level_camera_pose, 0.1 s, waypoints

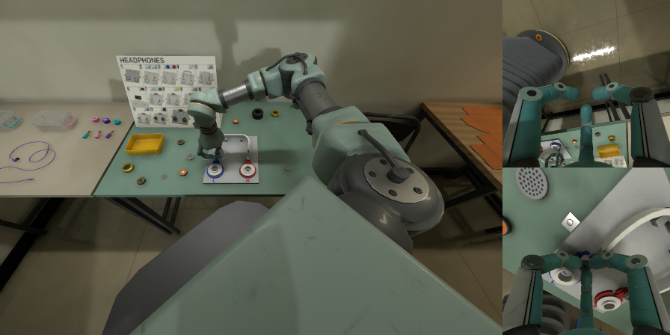R -143 546 428, 0 100 0, 97 0 26, 15, tips 0 -16 132, 13 6 132, -13 8 133. L -468 384 -97, 0 100 0, -96 0 -28, 22, tips 0 19 133, 17 -10 132, -17 -9 133. Base. Head -41 55. Camera 583, 0 82 57, 100 0 0
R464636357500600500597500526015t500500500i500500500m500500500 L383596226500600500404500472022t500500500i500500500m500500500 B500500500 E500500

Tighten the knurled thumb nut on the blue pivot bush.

R464637357500600500599500487000t500504498i496499497m504496497 Lt500499500 E501500
